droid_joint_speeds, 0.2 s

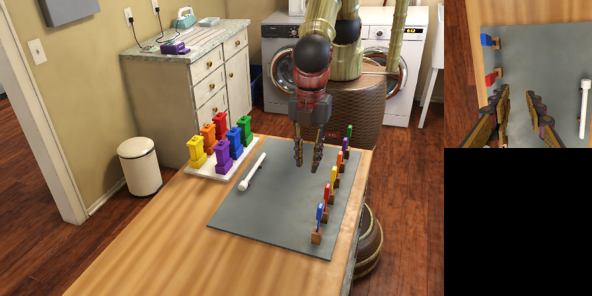R joints 1 29 22 70 -1 59 4, 723 -12 178, 0 -1 -100, -9 -100 1, 28. Torso joints 264. Base. Camera 1490 108 708, -77 -36 -53, -36 93 -10

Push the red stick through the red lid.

[-0.25, 0.26, -0.08, -0.26, 0.00, 0.08, 0.25, 0.79, 0.000, 0.000, 0.000, 0.00]
